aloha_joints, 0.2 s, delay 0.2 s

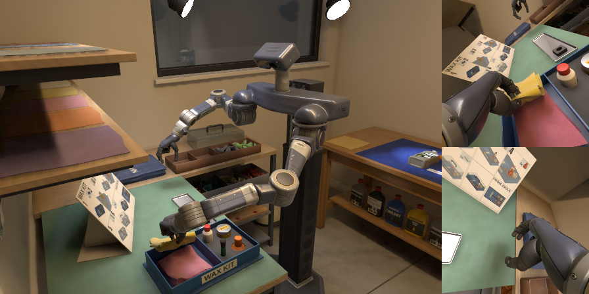R joints 94 94 -96 118 61 -58 55, 417 -400 963, 0 0 -100, 93 -37 0, 50, tips 15 14 124, 23 79 126, 6 79 125, -9 41 66, -21 39 59. L joints 24 75 -72 30 116 -82 -88, 627 150 908, 1 -20 -98, -5 98 -20, 2, tips 15 -40 123, 23 -57 125, 5 -57 125, -10 -43 56, -22 -42 51. Torso joints 566. Base. Camera 955 988 1576, -49 -80 -35, -85 53 -3
[0.423, 1.313, -1.264, 0.529, 2.025, -1.428, -1.541, 0.02, 0.015, -0.040, 0.123, 0.023, -0.057, 0.125, 0.005, -0.057, 0.125, -0.010, -0.043, 0.056, -0.022, -0.042, 0.051, 1.646, 1.646, -1.680, 2.054, 1.064, -1.013, 0.966, 0.52, 0.015, 0.014, 0.124, 0.023, 0.079, 0.126, 0.006, 0.079, 0.125, -0.009, 0.041, 0.066, -0.021, 0.039, 0.059, 0.566, 0.000, 0.000, 0.000]

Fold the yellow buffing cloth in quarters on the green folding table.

[0.443, 1.311, -1.282, 0.434, 2.053, -1.478, -1.644, 0.00, 0.018, -0.060, 0.114, 0.021, -0.046, 0.120, 0.005, -0.046, 0.119, -0.011, -0.043, 0.056, -0.021, -0.041, 0.051, 1.646, 1.646, -1.681, 2.054, 1.064, -1.013, 0.966, 0.52, 0.015, 0.014, 0.124, 0.023, 0.079, 0.126, 0.006, 0.079, 0.125, -0.009, 0.041, 0.066, -0.021, 0.039, 0.059, 0.566, 0.000, 0.000, 0.000]
